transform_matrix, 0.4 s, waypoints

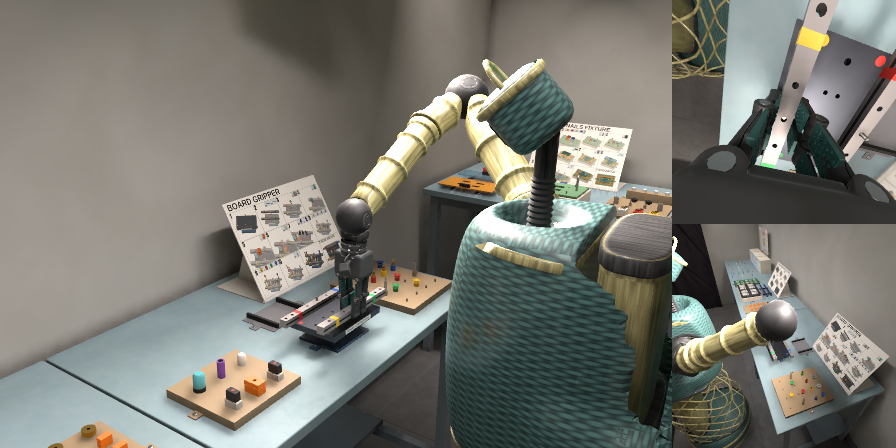R 498 -78 78, 0 0 -100, 100 -4 0, 20. Base. Camera -265 1153 783, 52 -79 -32, -83 -55 0
matrix: 0.036 0.999 -0.002 0.498 0.999 -0.036 0.002 -0.078 0.002 -0.002 -1.000 0.078; gripper: 0.020
base: 0.000 0.000 0.000

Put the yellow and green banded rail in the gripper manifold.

matrix: 0.037 0.999 -0.001 0.498 0.999 -0.037 0.002 -0.079 0.002 -0.001 -1.000 0.069; gripper: 0.000
